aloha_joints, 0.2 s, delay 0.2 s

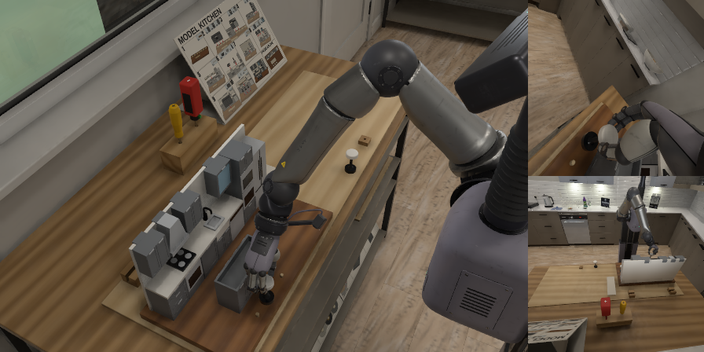R joints 137 -4 24 108 -127 26 62, 411 79 133, 1 -1 -100, 0 100 -1, 26, tips 13 19 104, 20 57 105, 5 58 105, -8 36 47. Torso joints 826. Base. Camera 102 584 993, 37 -62 -69, -88 -48 -4
[2.387, -0.077, 0.417, 1.887, -2.223, 0.459, 1.081, 0.32, 0.013, 0.019, 0.104, 0.020, 0.057, 0.105, 0.005, 0.058, 0.105, -0.008, 0.036, 0.047, 0.826, 0.000, 0.000, 0.000]

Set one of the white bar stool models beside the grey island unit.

[2.319, -0.179, 0.437, 1.745, -2.211, 0.469, 1.144, 0.14, 0.014, 0.034, 0.101, 0.019, 0.050, 0.103, 0.005, 0.052, 0.103, -0.008, 0.036, 0.047, 0.827, 0.000, 0.000, 0.000]
